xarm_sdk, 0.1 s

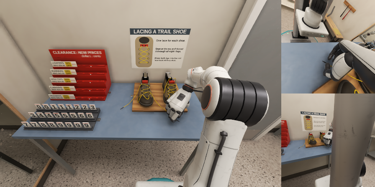R 486 -62 10, 0 1 -100, -69 72 1, 5, tips 24 49 154, 25 88 157, 9 62 105, -14 57 93, -30 55 84. Base. Camera 27 157 587, 78 1 -63, 2 -100 0
arm.set_servo_cartesian([485.7, -62.4, 9.9, 179.3, 0.3, -136.4])
arm.set_gripper_position(31)
arm.move_thumb(24.2, 48.7, 154.1)
arm.move_index(24.8, 87.9, 156.9)
arm.move_middle(9.1, 62.0, 104.7)
arm.move_ring(-13.8, 56.9, 93.3)
arm.move_little(-30.5, 55.3, 84.1)
base.move(0.0, 0.0, 0.0)

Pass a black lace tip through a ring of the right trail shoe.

arm.set_servo_cartesian([493.7, -56.1, 11.1, 179.4, 0.3, -136.4])
arm.set_gripper_position(26)
arm.move_thumb(24.3, 48.0, 154.0)
arm.move_index(24.6, 85.5, 156.8)
arm.move_middle(9.1, 62.3, 105.4)
arm.move_ring(-13.7, 56.9, 93.6)
arm.move_little(-30.3, 55.3, 83.8)
